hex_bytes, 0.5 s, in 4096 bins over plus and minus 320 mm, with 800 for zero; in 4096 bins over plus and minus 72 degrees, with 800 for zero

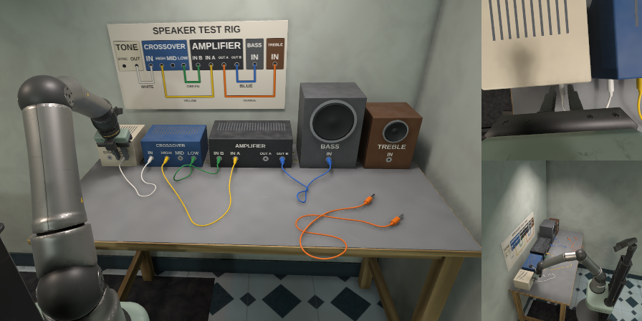R -452 574 1062, 2 94 34, 100 0 -6, 22. Base. Camera 1431, -1 49 87, 100 3 0

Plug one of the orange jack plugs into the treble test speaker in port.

80A88A70480F84894ACBF800800800
